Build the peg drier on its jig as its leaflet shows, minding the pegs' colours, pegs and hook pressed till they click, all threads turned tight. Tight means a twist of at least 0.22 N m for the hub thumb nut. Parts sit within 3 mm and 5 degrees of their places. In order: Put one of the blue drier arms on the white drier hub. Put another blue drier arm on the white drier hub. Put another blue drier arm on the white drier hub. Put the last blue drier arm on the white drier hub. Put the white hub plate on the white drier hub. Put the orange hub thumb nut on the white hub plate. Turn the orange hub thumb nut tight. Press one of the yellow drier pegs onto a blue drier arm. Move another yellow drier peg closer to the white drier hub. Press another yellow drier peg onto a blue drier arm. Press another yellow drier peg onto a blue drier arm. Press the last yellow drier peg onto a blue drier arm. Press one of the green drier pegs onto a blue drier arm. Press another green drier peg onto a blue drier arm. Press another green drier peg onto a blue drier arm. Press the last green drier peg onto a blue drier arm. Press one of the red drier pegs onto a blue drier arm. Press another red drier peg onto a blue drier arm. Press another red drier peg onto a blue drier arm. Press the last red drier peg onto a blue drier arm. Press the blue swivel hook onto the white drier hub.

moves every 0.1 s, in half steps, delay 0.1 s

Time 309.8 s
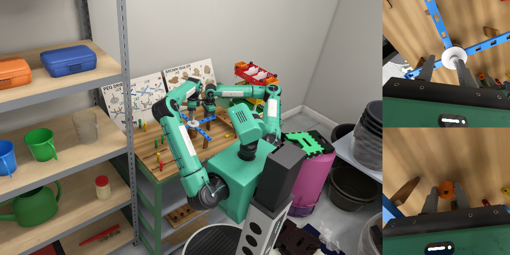C536 R547778654500600499460500592032e640715642 L517746606500600500500500600044e485675519

R479456464501434498500 L440524417500518500500e442496435
R478462462500428500500 L440524417499518502500e440502432
R478464462500428500500 L442524418499520502500e440508432
R478464462500428500500 L442524418498520499500e444512429
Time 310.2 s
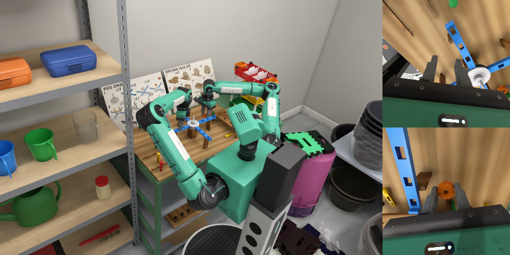C536 R543768647500600500424500565032e636712642 L504752589500600501515500599034e471674503

R478464462500428500500 L440524417498518499500
R478464462500428500500 L440524417500518500500
R478466462500428500500e470484499 L440524417499518502500e451522421
R476466461500426500500 L440524417499518502500e457522421
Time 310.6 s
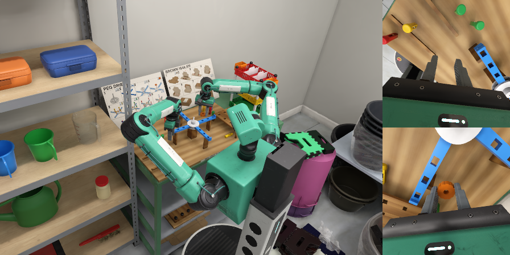C536 R538761639500600500401500516032e632710642 L491757571500600501529499596034e459677486

R478466462502426501500 L444522423499518502500e462526425
R478466462502428501500 L455518438498514499500e472524440
R478468462501428498500 L470510456498510499500
R478468462501428498500 L485504477
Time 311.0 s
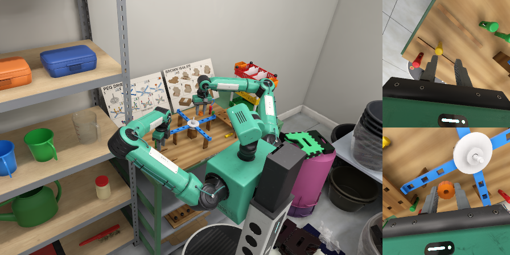C536 R533754631500600500408500462032e626707641 L479762555500600500541500591034e451682469

R480468462500428500500
R480470462500428500500e467492498
R479474464500428500500e465492497
R478478464500428500500e465494497
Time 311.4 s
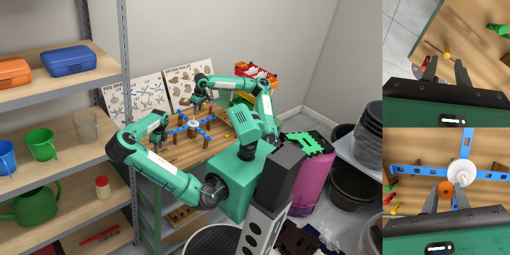C536 R528746622500600500447500415032e617704641 L477763553500600500543500590034e450683466

R481486465500434500500e467498498
R487500473500452500500
R493514484500472500500
R498514493500486500500
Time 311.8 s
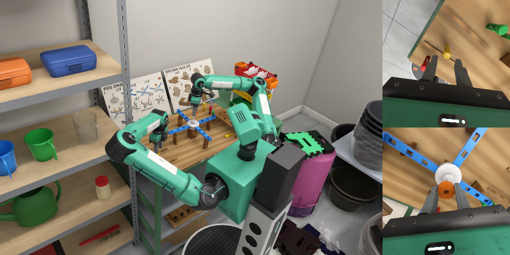C536 R524745617500600500484500401032e613704641 L477763553500600500543500590034e450683466

hold
R501498498
hold
hold
R500504500
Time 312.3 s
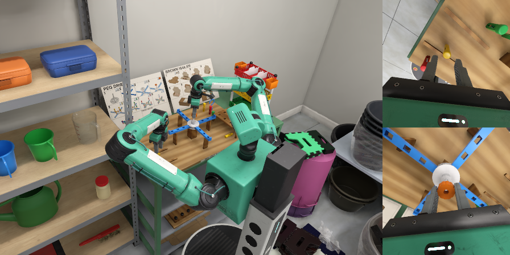C536 R524747616500600500490500401032e612705641 L477763553500600500543500590034e450683466

R500508500
R500510500
R501510498
R501510498
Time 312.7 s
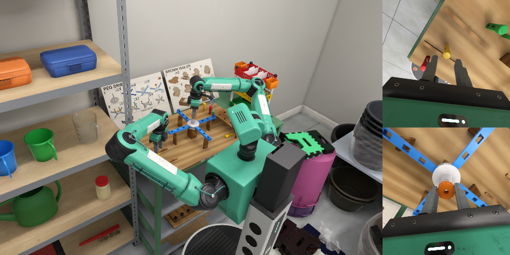C536 R523748616500600500490500401032e612706641 L477763553500600500543500590034e450683466

R501510498
R503506499
hold
hold
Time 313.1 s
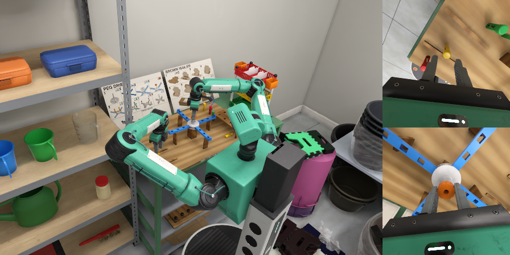C536 R523750616500600500490500401032e612707642 L477763553500600500543500590034e450683466

hold
R501510498
R501520498
R501520498
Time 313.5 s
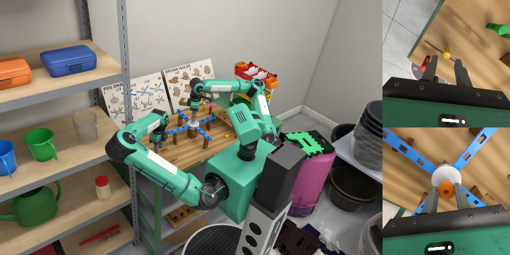C536 R523752616500600500490500401032e612708642 L477763553500600500543500590034e450683466

R501512498
R501508498
R501506498
hold
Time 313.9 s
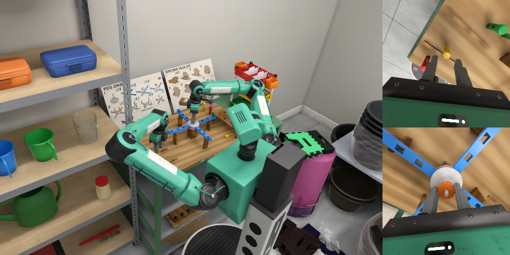C536 R523755616500600500490500401032e612710642 L477763553500600500543500590034e450683466

hold
R501500498502546501500e500488496
R501500498502592501500
R503500499500610500500e501478492
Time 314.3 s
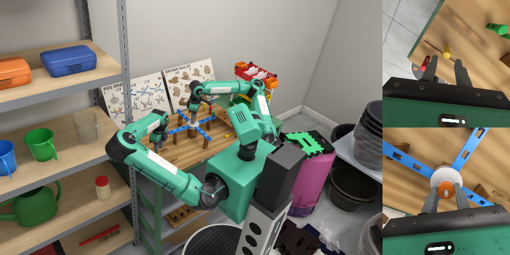C536 R523755616500600500467501406032e612708642 L477763553500600500543500590034e450683466

R501500498499610502500
R501500498500610500500
R501500496500612500500e499478491
R501500496500610500500
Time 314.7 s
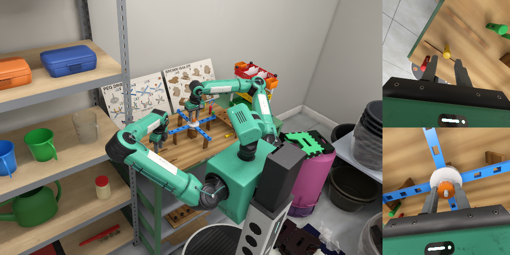C536 R523755616501600500408501460032e613704641 L477763553500600500543500590034e450683466

R501500496500610500500e500476489
R501500496499610502500
R501500496499610502500
R501500496500612500500e498476489
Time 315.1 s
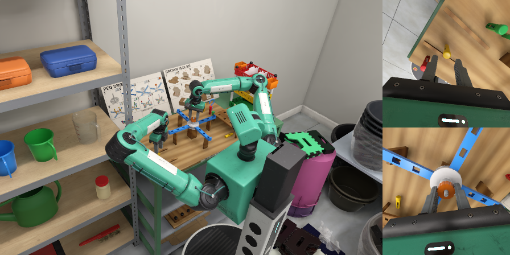C536 R524755616501600500409501541032e614699638 L477763553500600500543500590034e450683466

R501500496500610500500
R500500496500610500500e499472487
R500500496499610502500
R500500496499612502500e498472484
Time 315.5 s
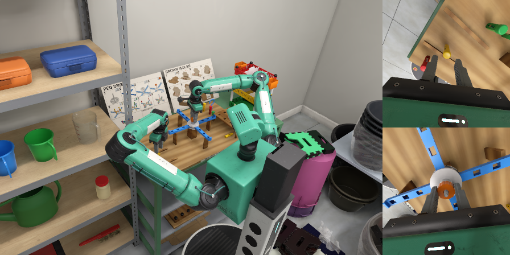C536 R524755616501600500479500598032e614692635 L477763553500600500543500590034e450683466

R501500496500610500500
R500500496500610500500
R500500496500610500500e495470481
R500500496499610502500
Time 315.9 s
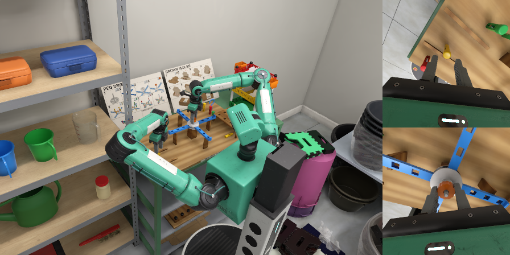C536 R524755616501600500549500587032e614687632 L477763553500600500543500590034e450683466

R500500496499610502500e496466477
R500500496499610502500e495486490
R500500496500610500500
R500500496497610501500e496502500
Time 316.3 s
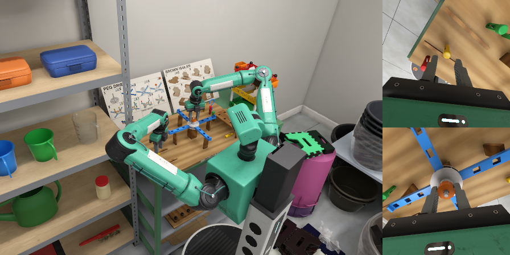C536 R524755616501600500597499523032e614681628 L477763553500600500543500590034e450683466

R500500496499612502500e497504501
R501500496499612502500e497506503
R501500496500602500511
R501500498500564500500
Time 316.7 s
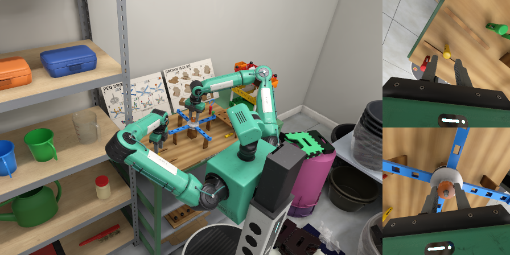C536 R523755616500600500583500444032e614680627 L477763553500600500543500590034e450683466

R500500496500524500500
hold
R503498499500492500500
R503498499500452500500
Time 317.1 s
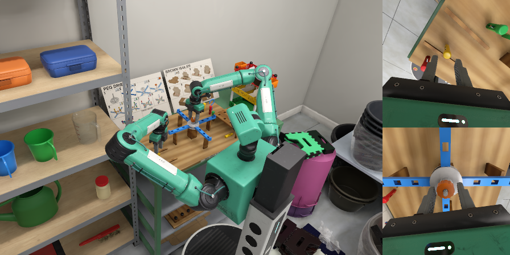C536 R523756616500600500571500429043e614679626 L477763553500600500543500590034e450683466

R503500499500412500500
R502500501500394500500
R502498501500390500500
R501498498500390500500e497532520
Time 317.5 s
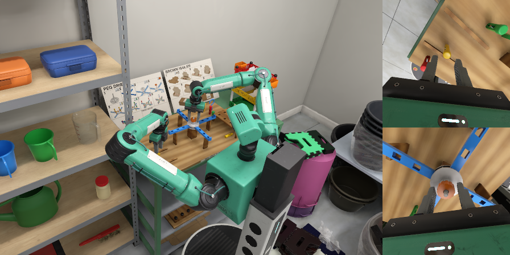C536 R523756616500600499599500486043e615685630 L477763553500600500543500590034e450683466

R501498498500390500500
R501498498500390500500
R503498499500388500500e494528517
R503500499500390500500
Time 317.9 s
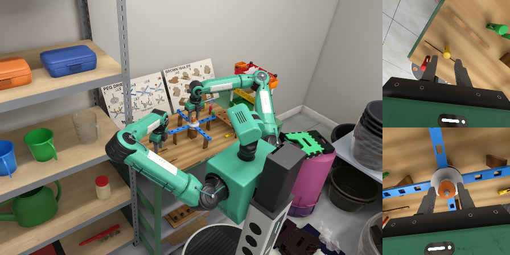C536 R523756616501600499577500564043e614692635 L477763553500600500543500590034e450683466

R503500499500390500500
R501498498500390500500e493528512
R500498500502390501500
R501498498502390501500
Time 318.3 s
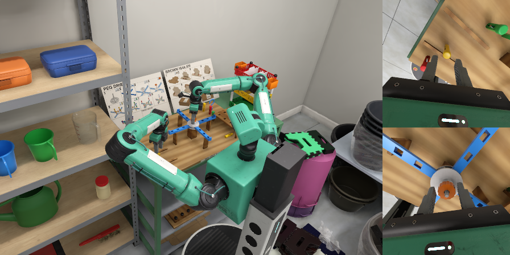C536 R523756616501600500494500600043e614699638 L477763553500600500543500590034e450683466

R503498499500390500500e494524510
R503498499500390500500
R501500498500390500500e493520508
R501500498501390498500
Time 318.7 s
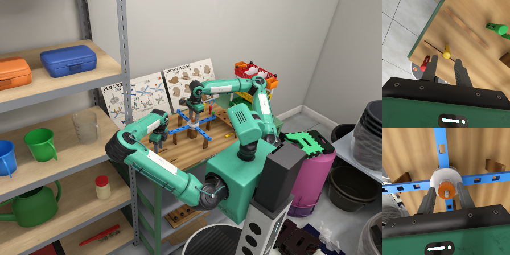C536 R524756616501600500430501571043e613703640 L477763553500600500543500590034e450683466

R501498498501390498500
R501498498500390500500e495522507
R502498501500390500500
R503498499500390500500
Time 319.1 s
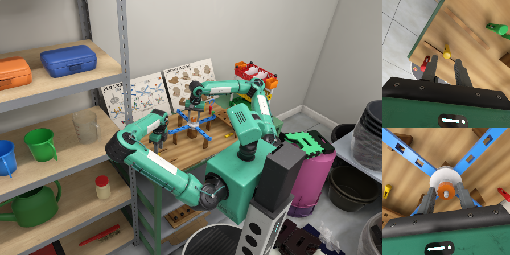C536 R523756616501600500400501496043e612707642 L477763553500600500543500590034e450683466

R501500498500390500500e493518506
R501500498500390500500
R501498498500388500500
R501498498503388499500
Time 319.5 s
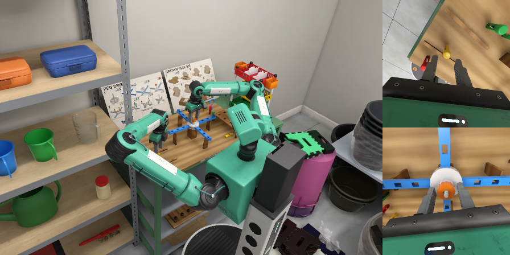C536 R523756616500600500435500424043e612711643 L477763553500600500543500590034e450683466

R501498498503398499500e492514503
R501498498500436500500
hold
R503498499500496500500
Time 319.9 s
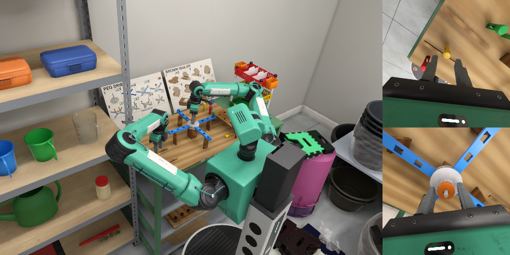C536 R523756616500600500489500401043e611715644 L477763553500600500543500590034e450683466

R501498498500500500460
R501498498500500500460
R501500498500500500464
hold
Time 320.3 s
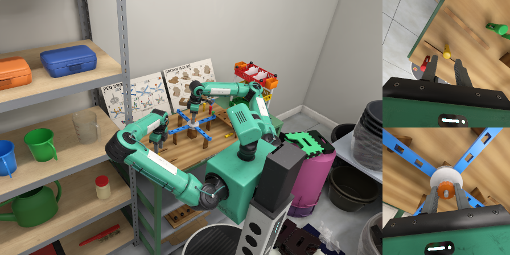C536 R523756616500600500490500401032e611715644 L477763553500600500543500590034e450683466

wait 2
R501500498500546500500
R501500498500594500500e500484496
R501500498500610500500
R501500498500610500500
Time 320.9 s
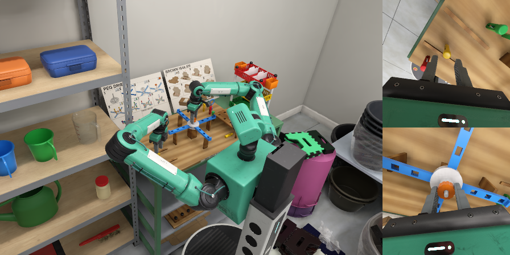C536 R523756616500600500440501420032e612712643 L477763553500600500543500590034e450683466

R501500498500610500500e502480494
R501500498500610500500
R501500498500610500500
R501500498499612502500e505480493
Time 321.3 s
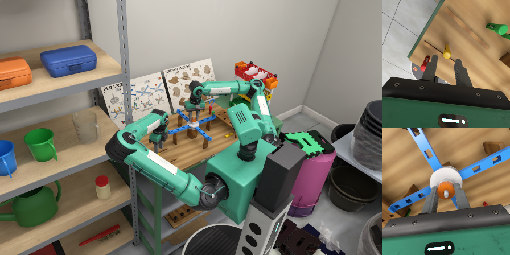C536 R523756616501600500401501490032e612708642 L477763553500600500543500590034e450683466

R501500496499612502500
R501500496500610500500
R501500496500610500500e501480492
R501500496499610502500
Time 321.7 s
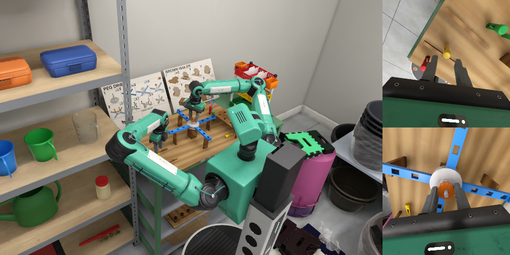C536 R523756616502600500419501559032e613705641 L477763553500600500543500590034e450683466

R501500496499610502500
R501500496500610500500e499478491
R501500496500610500500
R501500496499610502500e500476489
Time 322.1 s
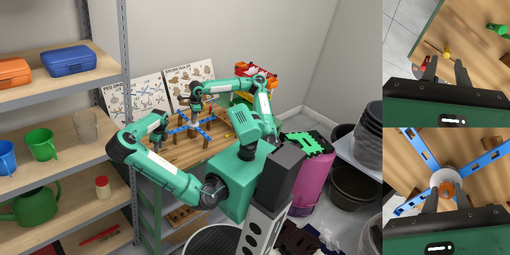C536 R523756616502600500489500599032e613700639 L477763553500600500543500590034e450683466

R501500496499612502500
R500500496500610500500
R499500497500610500500e497474486
R500500496500610500500
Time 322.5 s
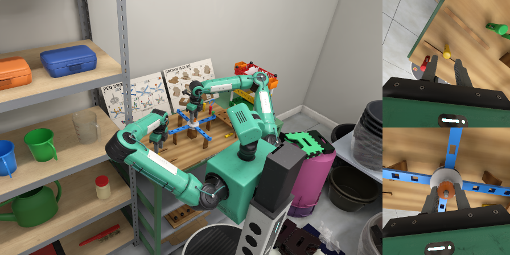C536 R523756616501600499566500575032e614695636 L477763553500600500543500590034e450683466

R501500496499610502500e500470483
R501500496499610502500
R500500496500610500500
R500500496500610500500e493470478
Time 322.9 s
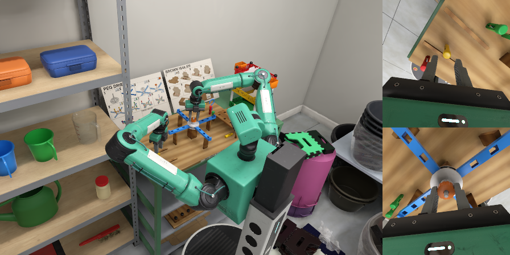C536 R524756616500600499600500502032e615688633 L477763553500600500543500590034e450683466

R500500496500612500500
R500500496500602500511
R501500496499564502500
R501500498
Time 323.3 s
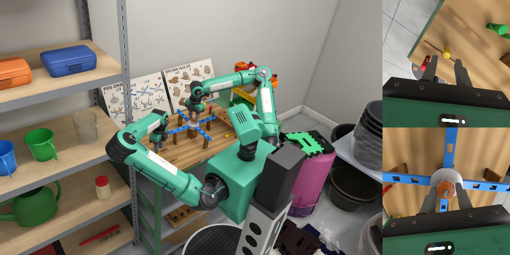C536 R523756616500600500572500430043e614681627 L477763553500600500543500590034e450683466

R502498501500504500500
R501498498500492500500
R501498498500454500500e496512509
R503498499500412500500
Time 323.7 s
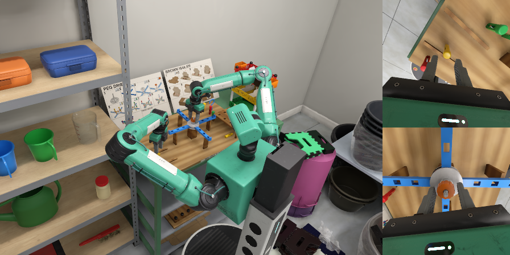C536 R523756616500600500580500440043e614681628 L477763553500600500543500590034e450683466

R503498499500392500500
R503500499500390500500
R501500498500390500500e495530519
R501498498502390501500
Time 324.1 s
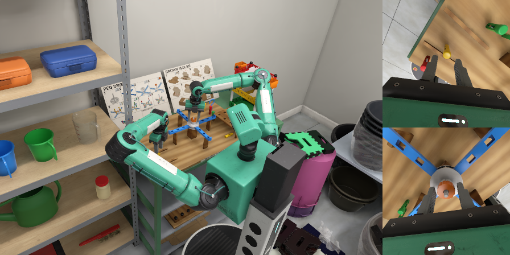C536 R523756616500600499600500507043e615687632 L477763553500600500543500590034e450683466

R501496498502390501500
R503498499500390500500
R502500501500390500500e491528513
R502500501500390500500
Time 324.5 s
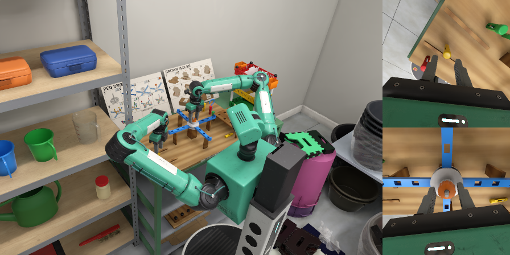C536 R523756616501600499563500578043e614694636 L477763553500600500543500590034e450683466

R501498498500390500500
R501498498500390500500e492524510
R501498498500388500500
R501498498502390501500
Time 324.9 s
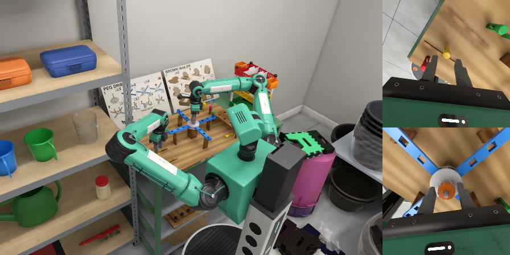C536 R523756616501600499474501597043e613700639 L477763553500600500543500590034e450683466

R503498499502390501500e494524510
R503500499500390500500
R503500499500390500500e493522508
R501500498501390498500
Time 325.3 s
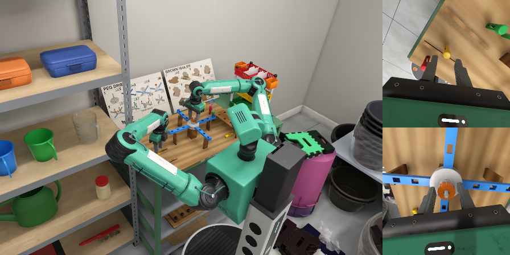C536 R524756616501600500417501555043e613704641 L477763553500600500543500590034e450683466

R501498498501390498500e492518505
R501498498500390500500
R501498498500390500500
R501498498500390500500e493518506
